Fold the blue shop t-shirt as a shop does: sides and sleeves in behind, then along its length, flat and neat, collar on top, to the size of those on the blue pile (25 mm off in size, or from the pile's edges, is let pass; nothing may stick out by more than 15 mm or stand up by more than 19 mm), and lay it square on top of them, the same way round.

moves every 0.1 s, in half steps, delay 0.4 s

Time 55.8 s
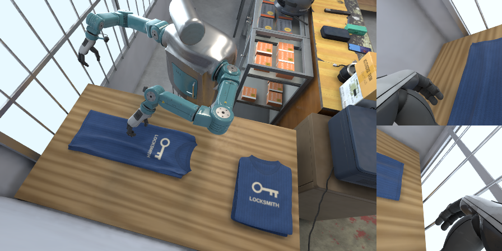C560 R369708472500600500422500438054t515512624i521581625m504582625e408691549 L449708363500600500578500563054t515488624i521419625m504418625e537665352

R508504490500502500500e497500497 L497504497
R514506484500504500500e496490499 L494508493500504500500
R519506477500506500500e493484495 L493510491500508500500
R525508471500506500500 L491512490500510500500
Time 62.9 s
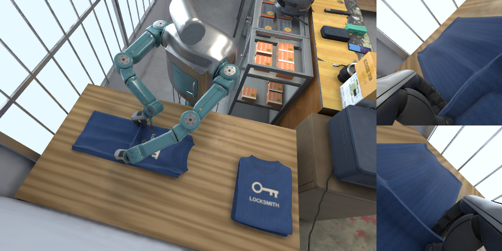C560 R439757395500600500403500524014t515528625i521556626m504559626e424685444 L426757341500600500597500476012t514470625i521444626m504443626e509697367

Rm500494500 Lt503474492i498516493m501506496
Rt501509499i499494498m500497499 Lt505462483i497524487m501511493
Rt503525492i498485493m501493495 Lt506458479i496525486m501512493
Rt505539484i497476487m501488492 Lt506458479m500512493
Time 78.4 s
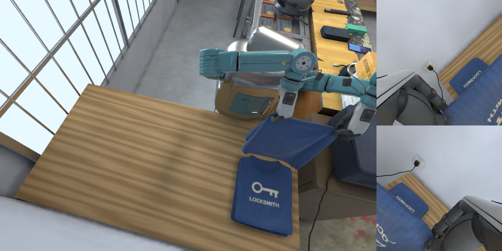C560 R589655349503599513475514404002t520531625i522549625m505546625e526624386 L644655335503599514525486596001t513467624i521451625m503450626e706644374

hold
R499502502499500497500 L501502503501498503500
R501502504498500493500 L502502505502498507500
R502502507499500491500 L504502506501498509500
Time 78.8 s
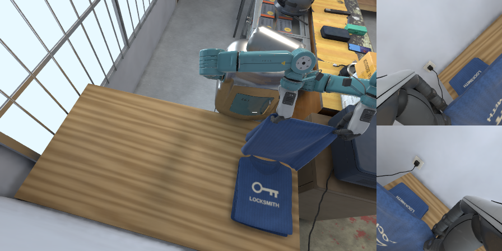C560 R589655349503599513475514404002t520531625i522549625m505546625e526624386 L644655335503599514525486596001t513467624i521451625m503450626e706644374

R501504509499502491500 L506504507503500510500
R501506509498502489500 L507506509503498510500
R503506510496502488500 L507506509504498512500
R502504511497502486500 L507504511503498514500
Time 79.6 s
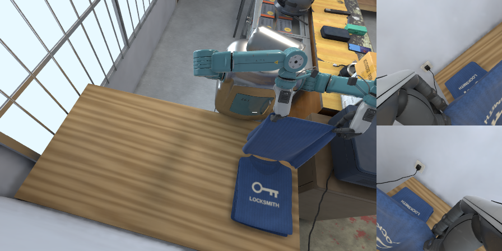C560 R590657352515598510476514404002t520531625i522549625m505546625e521625386 L645657338492598517524486596001t513467624i521451625m503450626e710647376

R504504508497502490500 L505504508502498511500
R502504507497502490500 L504504508503498510500
R501502504498500493500 L505504504
L503500503501500503500
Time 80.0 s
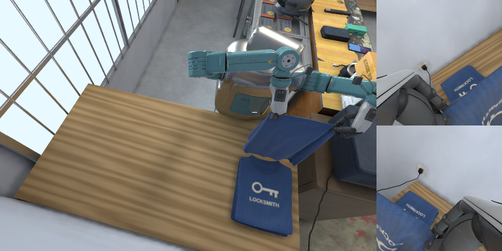C560 R591658354524597508476514404002t520531625i522549625m505546625e516627386 L646658340483597519524486596001t513467624i521451625m503450626e714651378

R499500502
L500500500
R500500500
hold
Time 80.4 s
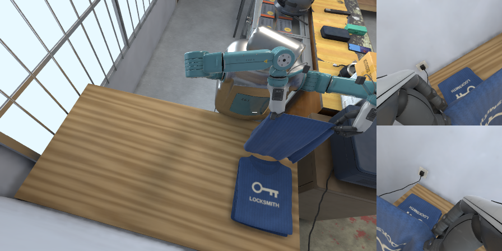C560 R591658355530595506476514404002t520531625i522549625m505546625e513628387 L647659341477595520524486596001t513467624i521451625m503450626e717654380

hold
hold
hold
hold
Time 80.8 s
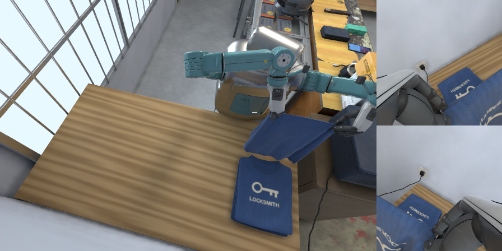C560 R591659355530595507476514404002t520531625i522549625m505546625e513628387 L647659341477595520524486596001t513467624i521451625m503450626e717654380

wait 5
R501502503
L501502503498500499500
R501504503501500503500 L501506504499500497500
R502508505502500507500 L501508504499500496500
R502512505502498507500 L501510504498502493500
R502512505502498507500 L502512507497502490500
R502514507501500509500 L501514509497502490500
R504514508502500511500 L501514509497500490500
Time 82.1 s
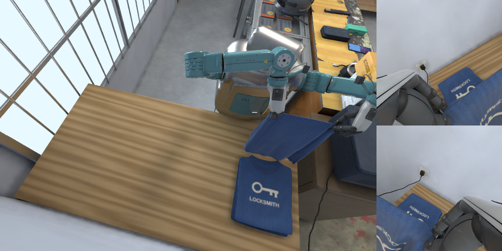C560 R592659356529596507476514404002t520531625i522549625m505546625e513628387 L647659342478596519524486596001t513467624i521451625m503450626e717654381

R505514508503498510500 L503514510499500491500
R505514508503498510500 L501514509499502491500
R504514508503498510500 L500514506497502490500
R504512508501498509500 L500514506497502490500
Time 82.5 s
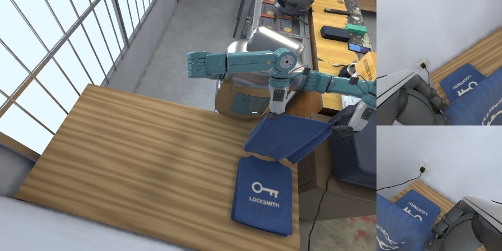C560 R592662357523597508476514404002t520531625i522549625m505546625e516627386 L648662343484597518524486596001t513467624i521451625m503450626e717654381

R502512505502498507500 L502512507499500491500
R502510505502500507500 L500510506500500494500
R501508503 L501506504499500496500
R501504503501500503500 L501504503
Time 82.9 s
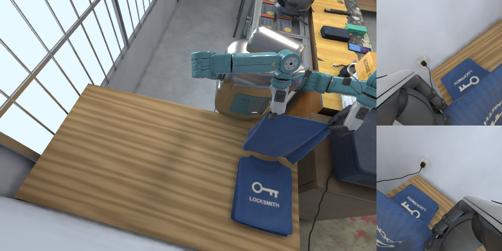C560 R593665359515598511476514404002t520531625i522549625m505546625e519627385 L648665345491598516524486596001t513467624i521451625m503450626e717654381

hold
hold
hold
hold
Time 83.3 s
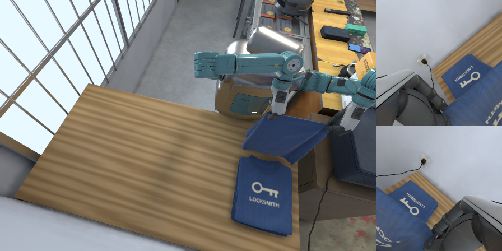C560 R593667360511599511476514404002t520531625i522549625m505546625e521626385 L649667346496599516523486596001t513467624i521451625m503450626e717654380

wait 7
R501500498 L498500499
R499502496 L498502495
R497504490 L497504490
R496504488498500499500 L498504489498502499500
R495506483e496500501 L495506483
R494508481497500501500 L495508479
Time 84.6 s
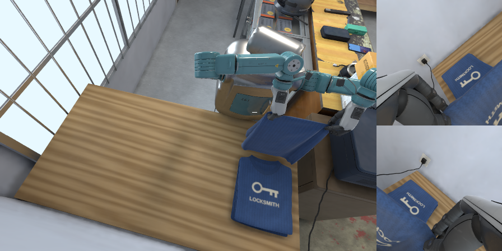C560 R593668360510599512476514404002t520531625i522549625m505546625e522626385 L648668346496599515523486596001t513467624i521451625m503450626e717654380

R494510476 L494510476
R493512472 L493512474497500501500
R492514469498500499500 L492514469
R491516467497500501500 L493516468497498501500e494500493
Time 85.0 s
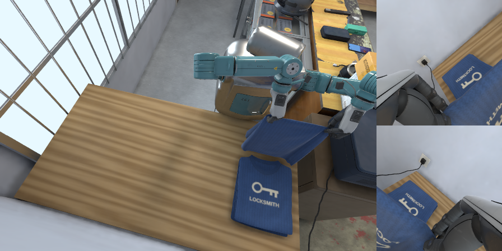C560 R592669357510599511476513404002t520531625i522549625m505546625e521627384 L648669343497599515524487596001t513467624i521451625m503450626e716654379

R491518465 L491518465
R491520465497500501500 L491520465496500501500
R490522462496500501500 L490524462
R490524462 L490526462
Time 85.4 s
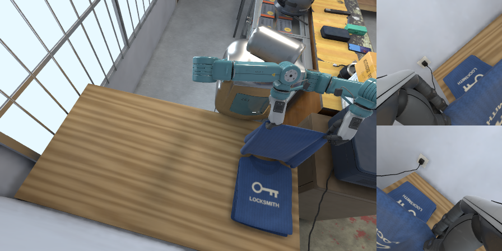C560 R591672351510599510476512404002t520531625i522549625m505546625e520629382 L646672337496599514524488596001t513467624i521451625m503450626e715655377

R490528462497500501500 L491526461496500501500
R489530460497500503500 L491528461
R489530460495500502500e497512490 L489530460496500501500
R491532461496500501500 L489532460496500501500
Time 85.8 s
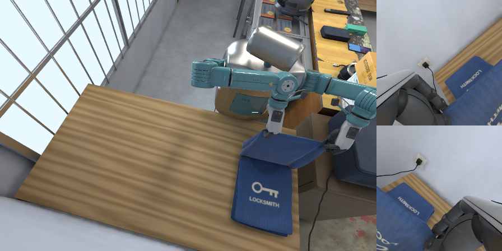C560 R589676343509599508476510403002t520531625i522549625m505546625e519633380 L644677329496599512524489597001t513467624i521451625m503450626e713656375

R491532461496500501500 L490534462494500500500
R489534460495500502500 L490536462494500500500
R488534462493500502500 L491534461495500502500
R490534462493500502500 L491534461495500502500
